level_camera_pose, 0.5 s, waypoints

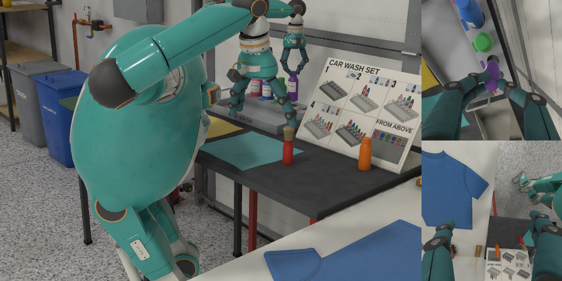R 108 353 1136, 14 98 16, -75 0 66, 126, tips 0 -75 146, 12 74 147, -12 74 147. L 315 491 2136, -1 100 -2, 97 1 24, 14, tips 0 18 144, 12 -11 145, -12 -16 146. Base. Camera 1468, 0 34 94, 100 1 0
R527588534514598516425500566126t500500500i500500500m500500500 L579623784499600498597501524014t500500500i500500500m500500500 B500500500

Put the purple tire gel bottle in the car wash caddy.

L579626786500600499597500524000t500477489i500516493m500523489
